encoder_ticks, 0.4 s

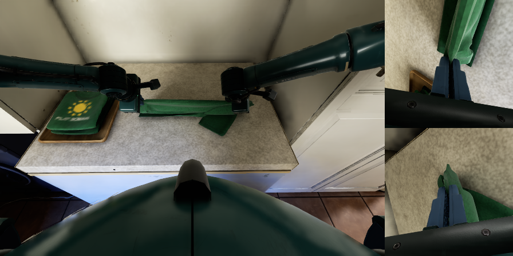R joints 104 24 -126 101 -121 79 4, 540 -189 971, 51 -42 -76, -83 0 -56, 4. L joints 101 43 -120 109 52 -57 -7, 544 190 971, 57 1 -82, -82 1 -57, 4. Torso joints 452. Base. Head 0 52. Camera 105 0 1372, 62 0 -79, 0 -100 0
3228,2319,616,3202,672,2943,2095,4,3196,2533,686,3287,2645,1402,1964,4,452,0,0,2048,2048,2639

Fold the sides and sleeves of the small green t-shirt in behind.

3202,2317,596,3246,614,2960,2178,1,3156,2549,676,3335,2537,1388,2042,0,451,0,0,2048,2048,2638
